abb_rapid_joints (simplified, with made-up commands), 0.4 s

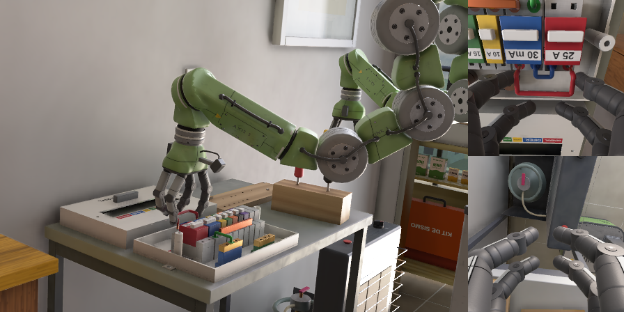R joints 26 -20 81 54 116 152 -100, 439 -372 965, 0 0 -100, -98 -18 0, 14, tips 19 -15 146, 18 15 147, -18 15 147, -18 -16 147. L joints 31 -19 63 72 127 144 3, 429 390 924, 9 -1 -100, 1 100 -1, 60, tips 18 36 146, 18 -40 146, -18 -19 144, -18 19 144. Torso joints 748. Base. Camera -371 1343 1313, 57 -80 -21, -80 -59 8
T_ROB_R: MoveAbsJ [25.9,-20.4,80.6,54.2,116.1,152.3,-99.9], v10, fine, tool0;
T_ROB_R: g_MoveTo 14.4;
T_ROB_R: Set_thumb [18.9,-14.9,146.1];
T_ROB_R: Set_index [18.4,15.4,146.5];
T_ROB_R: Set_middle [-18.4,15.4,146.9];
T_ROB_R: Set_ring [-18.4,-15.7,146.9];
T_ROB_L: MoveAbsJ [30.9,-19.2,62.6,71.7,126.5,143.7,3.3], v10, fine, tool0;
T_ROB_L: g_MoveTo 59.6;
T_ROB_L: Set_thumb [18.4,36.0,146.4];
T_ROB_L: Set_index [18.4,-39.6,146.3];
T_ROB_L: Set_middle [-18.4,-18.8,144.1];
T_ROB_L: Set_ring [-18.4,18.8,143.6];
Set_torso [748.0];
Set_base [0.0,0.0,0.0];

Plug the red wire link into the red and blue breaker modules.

T_ROB_R: g_MoveTo 14.1;
T_ROB_R: Set_thumb [18.9,-14.9,145.9];
T_ROB_R: Set_index [18.4,14.8,146.3];
T_ROB_R: Set_middle [-18.4,15.9,146.6];
T_ROB_R: Set_ring [-18.4,-15.5,146.9];
T_ROB_L: MoveAbsJ [30.9,-19.5,62.1,72.7,127.2,143.1,3.9], v10, fine, tool0;
T_ROB_L: g_MoveTo 44.8;
T_ROB_L: Set_thumb [18.4,24.8,144.8];
T_ROB_L: Set_index [18.4,-21.6,144.1];
T_ROB_L: Set_middle [-18.4,-18.5,144.0];
T_ROB_L: Set_ring [-18.4,19.2,144.0];
Set_base [0.0,-0.1,0.0];
